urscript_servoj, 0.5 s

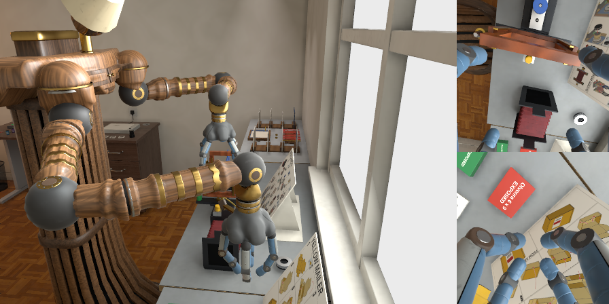R joints 69 81 -89 101 81 -93 32, 658 -461 240, 0 0 -100, 100 -1 0, 36, tips 0 -28 179, 28 0 179, 0 28 179, -28 0 179. L joints 43 90 -87 132 92 -92 -34, 487 103 308, -2 0 -100, 54 84 -1, 165, tips 0 93 179, 92 0 179, 0 -92 179, -92 0 179. Torso joints 380. Base. Camera 724 -1199 835, -14 93 -34, 99 14 -2
servoj([1.2032, 1.4213, -1.5484, 1.7565, 1.4211, -1.6150, 0.5542]) # right
rq_move(208) # right
set_thumb([0.000, -0.028, 0.179]) # right
set_index([0.028, 0.000, 0.179]) # right
set_middle([0.000, 0.028, 0.179]) # right
set_ring([-0.028, 0.000, 0.179]) # right
servoj([0.7543, 1.5652, -1.5263, 2.3005, 1.6072, -1.6030, -0.5970]) # left
rq_move(40) # left
set_thumb([0.000, 0.093, 0.179]) # left
set_index([0.092, 0.000, 0.179]) # left
set_middle([0.000, -0.092, 0.179]) # left
set_ring([-0.092, 0.000, 0.179]) # left
set_torso([0.380])
set_base([0.000, 0.000, 0.0000])

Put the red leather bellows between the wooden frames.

servoj([1.2038, 1.4164, -1.5539, 1.7562, 1.4156, -1.6109, 0.5538]) # right
set_index([0.029, 0.000, 0.179]) # right
servoj([0.6176, 1.5468, -1.5527, 2.2234, 1.5696, -1.5924, -0.4054]) # left
rq_move(32) # left
set_thumb([0.000, 0.095, 0.179]) # left
set_index([0.095, 0.000, 0.179]) # left
set_middle([0.000, -0.095, 0.179]) # left
set_ring([-0.095, 0.000, 0.179]) # left
set_torso([0.384])
set_base([0.000, 0.000, -0.0001])
